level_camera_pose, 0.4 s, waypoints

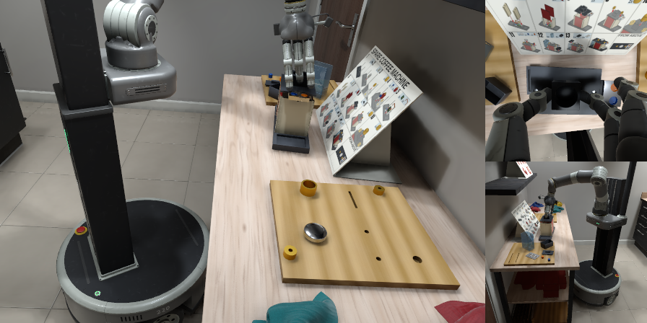R 202 331 1007, 22 97 -6, -12 -3 -99, 45, tips 0 -36 175, 30 95 176, 0 32 177, -30 95 176. Base. Camera 1329, 4 55 83, 100 -8 0
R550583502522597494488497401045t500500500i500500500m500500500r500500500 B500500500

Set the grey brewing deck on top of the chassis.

R550585502522597494488497401030t500533487i500501500m500451476
